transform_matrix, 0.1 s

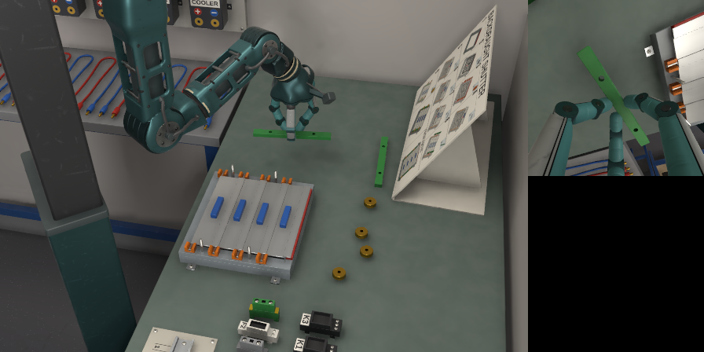R 384 64 97, 0 1 -100, -100 3 0, 17, tips 0 -15 151, 18 10 152, -13 7 151. Base. Camera -158 -1022 1022, 30 69 -66, 90 -42 -4
matrix: -0.029 -1.000 -0.004 0.384 -1.000 0.029 0.009 0.064 -0.009 0.004 -1.000 0.097; gripper: 0.017; thumb: 0.000 -0.015 0.151; index: 0.018 0.010 0.152; middle: -0.013 0.007 0.151
base: 0.000 0.000 0.000

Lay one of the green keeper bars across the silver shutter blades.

matrix: -0.030 -1.000 -0.001 0.381 -1.000 0.030 0.009 0.064 -0.009 0.002 -1.000 0.098; gripper: 0.002; thumb: 0.000 -0.011 0.149; index: 0.008 0.005 0.147; middle: -0.006 0.003 0.147
base: -0.032 0.000 -0.034
